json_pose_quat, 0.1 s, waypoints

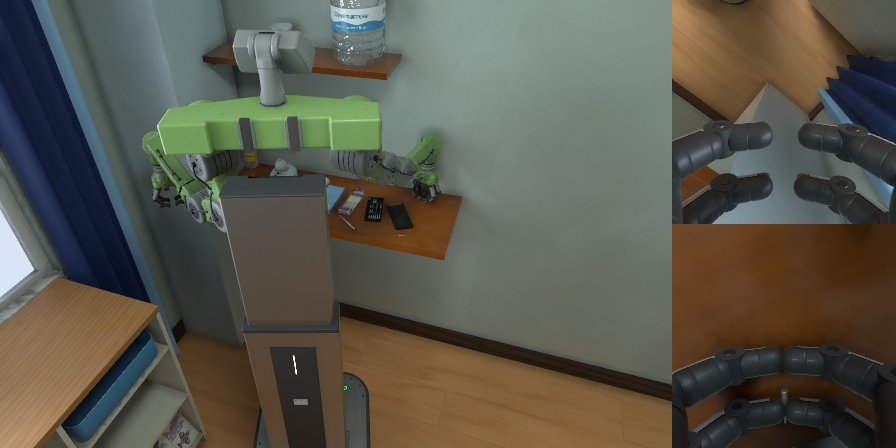R 588 -471 917, 0 0 -100, 62 78 0, 0, tips 18 -7 130, 18 6 130, -18 7 130, -18 -7 130. L 368 484 1070, 1 0 -100, -34 94 0, 14, tips 18 15 131, 18 -14 130, -18 -14 130, -18 15 130. Base. Camera -1094 -211 2093, 79 5 -61, 3 -100 -4
{"right": {"position": [0.588, -0.471, 0.917], "rotation": [0.001, 0.329, 0.944, -0.001], "gripper": 0.000, "thumb": [0.018, -0.007, 0.130], "index": [0.018, 0.006, 0.130], "middle": [-0.018, 0.007, 0.130], "ring": [-0.018, -0.007, 0.130]}, "left": {"position": [0.368, 0.484, 1.070], "rotation": [0.004, -0.172, 0.985, -0.001], "gripper": 0.014, "thumb": [0.018, 0.015, 0.131], "index": [0.018, -0.014, 0.130], "middle": [-0.018, -0.014, 0.130], "ring": [-0.018, 0.015, 0.130]}, "base": [0.000, 0.000, 0.000]}

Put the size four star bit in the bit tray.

{"right": {"position": [0.580, -0.465, 0.922], "rotation": [-0.001, 0.326, 0.945, 0.001], "thumb": [0.018, -0.004, 0.127], "index": [0.018, 0.000, 0.125], "middle": [-0.018, 0.000, 0.126], "ring": [-0.018, -0.001, 0.126]}, "left": {"position": [0.368, 0.483, 1.070], "rotation": [0.000, -0.169, 0.986, -0.003], "gripper": 0.013, "thumb": [0.018, 0.016, 0.129], "index": [0.018, -0.015, 0.130], "middle": [-0.018, -0.015, 0.130]}}
